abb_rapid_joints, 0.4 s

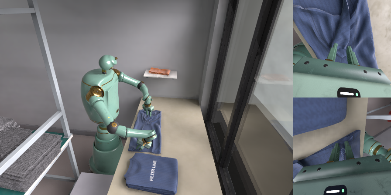R joints 57 39 -65 62 126 -127 -27, 432 -329 829, -50 12 -86, -87 -6 49, 18. L joints 66 24 -80 99 97 -121 -7, 445 107 882, 8 15 -99, 87 -49 -1, 30. Torso joints 362. Base. Camera 676 -1376 1877, -15 87 -47, 98 17 1
T_ROB_R: MoveAbsJ [57.4,39.4,-64.8,62.0,126.3,-127.5,-27.5], vmax, fine, tool0;
T_ROB_R: g_MoveTo 17.6;
T_ROB_L: MoveAbsJ [65.5,24.0,-80.2,98.6,96.8,-120.7,-6.8], vmax, fine, tool0;
T_ROB_L: g_MoveTo 30.1;
Set_torso [362.4];
Set_base [0.0,0.0,0.0];

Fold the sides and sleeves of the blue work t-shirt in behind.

T_ROB_R: MoveAbsJ [58.9,38.8,-65.1,60.4,127.6,-129.0,-27.2], vmax, fine, tool0;
T_ROB_R: g_MoveTo 21.6;
Set_base [0.1,-0.2,0.0];
